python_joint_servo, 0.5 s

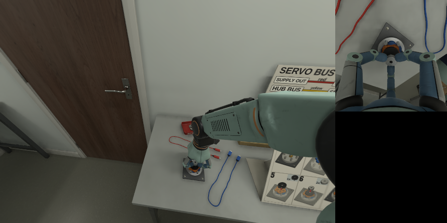R joints -20 11 119 -5 41 -162, 361 135 59, 0 0 -100, -100 -9 0, 20, tips 0 -18 132, 16 9 131, -16 8 131. Torso joints 188. Base. Camera 61 221 625, 74 10 -66, 13 -99 0
arm.servo_j([-0.343, 0.188, 2.074, -0.089, 0.709, -2.824])
arm.gripper.move(0.020)
arm.move_thumb(0.000, -0.018, 0.132)
arm.move_index(0.016, 0.009, 0.131)
arm.move_middle(-0.016, 0.008, 0.131)
torso.move(0.188)
base.move(0.000, 0.000, 0.000)

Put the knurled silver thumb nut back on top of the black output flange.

arm.servo_j([-0.344, 0.189, 2.082, -0.095, 0.692, -2.826])
arm.gripper.move(0.005)
arm.move_thumb(0.000, -0.015, 0.130)
arm.move_index(0.010, 0.006, 0.129)
arm.move_middle(-0.010, 0.006, 0.128)
